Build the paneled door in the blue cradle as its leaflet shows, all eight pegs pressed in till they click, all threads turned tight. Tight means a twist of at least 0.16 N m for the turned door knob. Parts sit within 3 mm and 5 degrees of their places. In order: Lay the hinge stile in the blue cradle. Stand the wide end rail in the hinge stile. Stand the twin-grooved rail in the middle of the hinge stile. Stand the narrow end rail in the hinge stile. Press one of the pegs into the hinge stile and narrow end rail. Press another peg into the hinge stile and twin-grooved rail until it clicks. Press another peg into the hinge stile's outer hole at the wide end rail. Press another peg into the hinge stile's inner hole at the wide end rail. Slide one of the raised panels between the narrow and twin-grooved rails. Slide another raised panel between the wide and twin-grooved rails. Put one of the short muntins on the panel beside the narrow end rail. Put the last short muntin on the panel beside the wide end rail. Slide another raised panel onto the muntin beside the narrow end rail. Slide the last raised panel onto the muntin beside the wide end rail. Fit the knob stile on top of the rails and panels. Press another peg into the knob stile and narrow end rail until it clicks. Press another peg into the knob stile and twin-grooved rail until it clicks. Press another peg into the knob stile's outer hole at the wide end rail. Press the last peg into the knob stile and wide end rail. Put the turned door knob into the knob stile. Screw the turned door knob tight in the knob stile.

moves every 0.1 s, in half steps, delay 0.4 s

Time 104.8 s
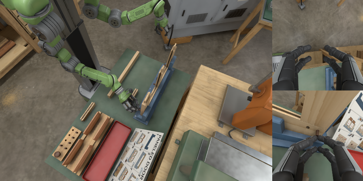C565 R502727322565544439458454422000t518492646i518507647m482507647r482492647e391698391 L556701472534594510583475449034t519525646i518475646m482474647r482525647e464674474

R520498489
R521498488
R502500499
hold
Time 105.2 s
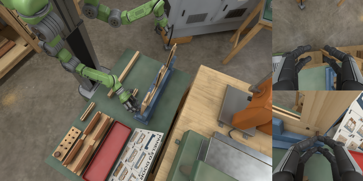C565 R504727321565544439458454422000t518494646i518507646m482505647r482494647e393699391 L555701472534594510583475449034t519525646i518475646m482474647r482525647e464674474

R505502496
hold
Ri500490496m500490495r500510495
Rt500506498i500489496m500488495r500511495
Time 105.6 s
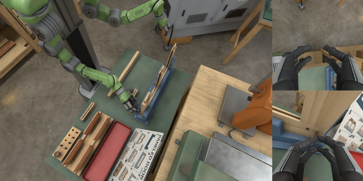C565 R503727321566544439458454422000t518494646i518507646m482505647r482494647e393699391 L555701472534593510583475449034t519525646i518475646m482474647r482525647e464674474

R504498499t500507497i500488495m500487494r500512494
R497496503t500508497i500486494m500486493r500513494
R489492506503500500500t501508496i500485493m500485492r500515493
R476488509506502501500t501509495i500484492m500483491r500516492
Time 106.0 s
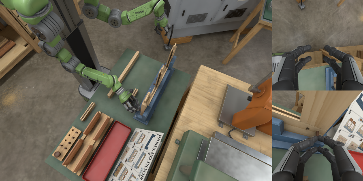C565 R503727321566544439458454422000t518495646i518507646m482505647r482494647e392699391 L555701472534594510583475449034t519525646i518475646m482474647r482525647e465674474

R468484508510506500500t500508496i500485493m500485492r500515493
R464480500516512497500t500502498i500494496m500494496r500507496
R467478488522516498500t500493500i500505499m500506499r500495499
R471478477526520497500t500489501i500511501m500512500r500489500
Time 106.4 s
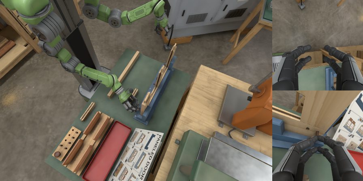C565 R503726322566545439458455421000t518495646i518506646m482505647r482494646e391698391 L556701472534594510583476449034t519525646i518475646m482474647r482525647e465674474

R473478470530522496500
R472476469530524496500
R468476467530524496500
R462476466530524496500
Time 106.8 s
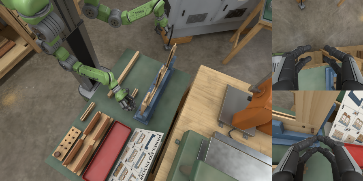C565 R496723322562551440451465420000t518492645i518506645m482506646r482493646e388697393 L555701472534594510583475449034t519525646i518475646m482474647r482525647e464674474

R460476466530526496500i500501500
R455476464530526496500
R451478462530526496500
R446478462530526496500
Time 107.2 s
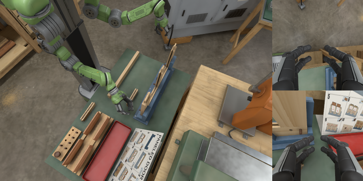C565 R490718315554562443437484424017t518483647i518516647m482517646r482483646e393695391 L556701472534594510583475449034t519525646i518475646m482474647r482525647e464674474

R440478461530526496500
R436480462529524497500
R430482458529524497500
R426482457530526496500
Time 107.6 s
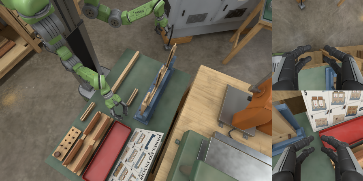C565 R482714309547571448426500433018t518483647i518517647m482517647r482483646e397693388 L556701472534594510583475449034t519525646i518475646m482474647r482525647e464674474

R422484458532526498500
R420486459530526499500
R418490459530526499500
R416492457529526497500
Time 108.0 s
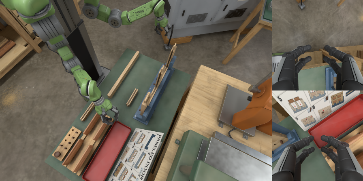C565 R467710299540582458414518452018t518483647i518517647m482517647r482483646e401690383 L556701472534594510583475449034t519525646i518475646m482474647r482525647e464674474

R416494460529524497500
R416498463530524499500
R419502463530526499500
R420504464530526499500
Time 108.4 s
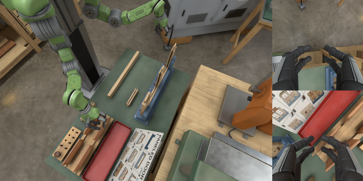C565 R450707291536589471408529475018t518483647i518517647m482517647r482483646e402686373 L556701472534594510583475449034t519525646i518475646m482474647r482525647e464674474

R422506468530526499500
R426510469528526500500
R429514473528526500500
R432516473528526500500
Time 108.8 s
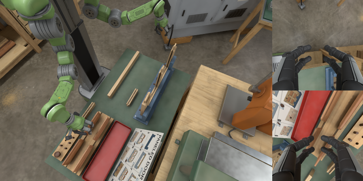C565 R432707282534593485406534500018t518483647i518517647m482517647r482483646e400680362 L556701472534594510583475449034t519525646i518475646m482474647r482525647e464674474

R436518475528526500500
R441520478527526501500
R444522481528526503500
R447524482528526503500
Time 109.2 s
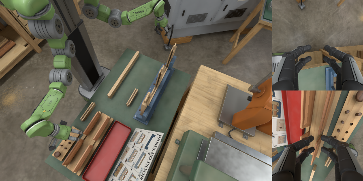C565 R416710276534594500409533525018t518483647i518517647m482517647r482483646e395673350 L555701472534594510583475449034t519525646i518475646m482474647r482525647e464674474

R449526482527526504500
R451530483527526504500
R456528487527524504500
R463524489522522505500
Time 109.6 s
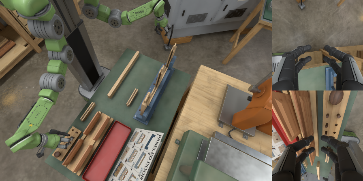C565 R403715271535593514416524549018t518483647i518517647m482517647r482483646e390667338 L555701472534594510583475449034t519525646i518475646m482474647r482525647e464674474

R470520491517518505500
R478514495513512503500
R486506499507506502500
hold
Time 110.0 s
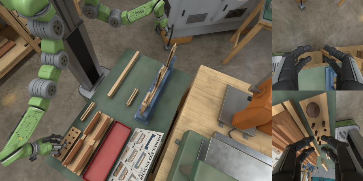C565 R393721267537589527427510567018t518483647i518517647m482517647r482483646e384661326 L555701472534594510583475449034t519525646i518475646m482474647r482525647e464674474

R498498501498502501500
R500498503
hold
hold
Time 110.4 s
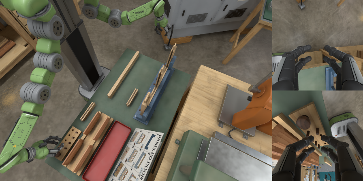C565 R388725266538586534433500574018t518483647i518517647m482517647r482483646e381657319 L555701472534594510583475449034t519525646i518475646m482474647r482525647e464674474

hold
hold
R500496503
hold
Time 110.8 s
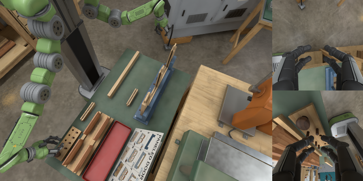C565 R388725266537587533434500575018t518483647i518517647m482517647r482483646e381658320 L555701472534594510583475449034t519525646i518475646m482474647r482525647e464674474

R501496504
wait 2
R501506504
R502514506
R505522506
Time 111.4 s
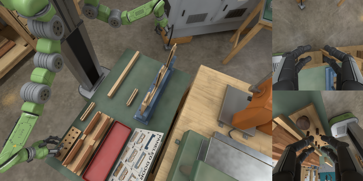C565 R388724266537587533434500575018t518483647i518517647m482517647r482483646e381658320 L555701472534594510583475449034t519525646i518475646m482474647r482525647e464674474

R504526505
R503520503
R501512504
hold
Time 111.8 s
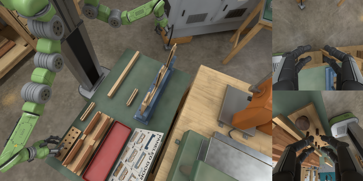C565 R389726266537587533434500575018t518483647i518517647m482517647r482483646e381659320 L555701472534594510583475449034t519525646i518475646m482474647r482525647e464674474

hold
hold
Rt500503500i500497500m500497500r500502500
Rt500505500i500494500m500495500r500505500
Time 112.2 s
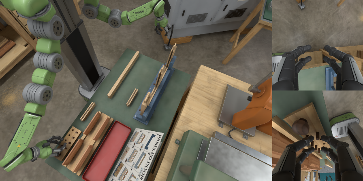C565 R389730266537587533434500575018t518483647i518517647m482517647r482483646e381661320 L555701472534594510583475449034t519525646i518475646m482474647r482525647e464674474

Rt500505500
Rt500505500i500494500m500495500r500505500
Rt500505500i500494500m500495500r500505500
Rt500500499i500499499m500495500r500505500
